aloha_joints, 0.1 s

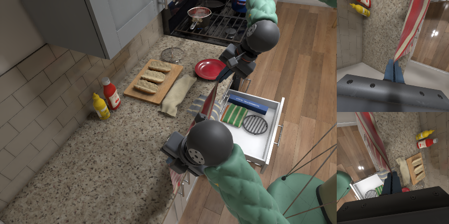R joints 107 40 -100 125 71 -88 22, 703 -94 823, 48 -12 -87, 77 -42 49, 2. L joints 53 33 -26 105 55 -104 -77, 860 239 822, 42 -25 -87, -79 37 -49, 2. Torso joints 866. Base. Camera 805 517 1366, 11 -64 -76, -99 -7 -8
[0.917, 0.575, -0.454, 1.835, 0.966, -1.808, -1.336, 0.02, 1.859, 0.690, -1.739, 2.174, 1.237, -1.543, 0.387, 0.02, 0.866, 0.000, 0.000, 0.000]

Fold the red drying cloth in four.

[0.930, 0.604, -0.490, 1.836, 1.007, -1.818, -1.311, 0.00, 1.848, 0.692, -1.732, 2.176, 1.271, -1.533, 0.380, 0.00, 0.867, 0.000, 0.000, 0.000]
